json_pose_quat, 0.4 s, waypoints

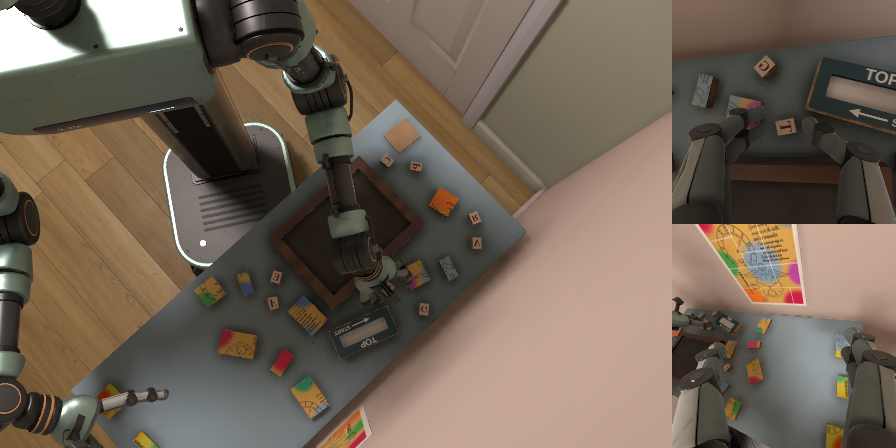R 596 -121 283, 41 68 -61, 74 -64 -22, 126, tips 0 -75 146, 12 74 147, -12 74 147. L 440 380 57, 31 30 -90, 43 -89 -15, 40, tips 0 29 145, 12 -28 147, -12 -28 146. Base. Camera 486 249 1361, -16 3 -99, 21 98 0
{"right": {"position": [0.596, -0.121, 0.283], "rotation": [0.268, -0.835, -0.328, -0.352], "gripper": 0.126, "thumb": [0.000, -0.075, 0.146], "index": [0.012, 0.074, 0.147], "middle": [-0.012, 0.074, 0.147]}, "left": {"position": [0.440, 0.380, 0.057], "rotation": [0.119, -0.954, -0.200, -0.188], "gripper": 0.040, "thumb": [0.000, 0.029, 0.145], "index": [0.012, -0.028, 0.147], "middle": [-0.012, -0.028, 0.146]}, "base": [0.000, 0.000, 0.000]}

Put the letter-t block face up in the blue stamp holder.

{"right": {"rotation": [0.268, -0.835, -0.328, -0.351]}, "left": {"position": [0.442, 0.380, 0.062], "rotation": [0.011, -0.979, -0.205, 0.005]}}
